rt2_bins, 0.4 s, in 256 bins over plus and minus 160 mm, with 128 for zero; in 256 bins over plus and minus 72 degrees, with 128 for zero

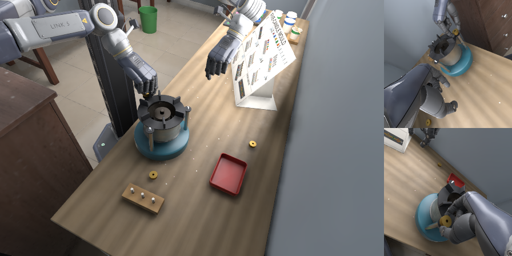R 343 -16 171, 0 0 -100, 86 51 0, 10, tips 15 29 124, 17 64 126, 6 44 67, -10 40 59, -21 40 54. L 385 234 192, 0 0 -100, -26 97 0, 21, tips 15 -22 124, 15 -72 125, 6 -44 74, -10 -40 66, -21 -39 59. Base. Camera 847 -221 649, -48 41 -77, 55 83 10

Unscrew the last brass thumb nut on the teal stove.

0 128 128 127 128 128 181 255 128 125 129 127 130 129 128 129 125 128 129 127 127 129 125 128 128 128 128 128 128 201 128 128 128 128 128 128 128 128 128 128 128 128 128 128 128 128 128 128
